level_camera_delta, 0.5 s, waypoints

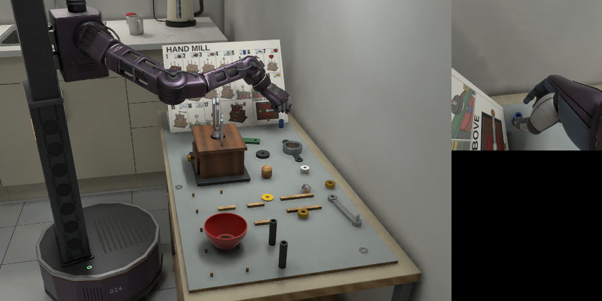R 189 582 1414, 17 93 33, 88 1 -48, 16, tips 12 19 104, 13 60 105, 6 36 62, -8 34 55, -18 33 50. Base. Camera 656, 0 46 89, 100 0 0

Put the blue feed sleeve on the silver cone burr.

R507539499500500499499t500500500m500500500r500500500l501500500 B500500500
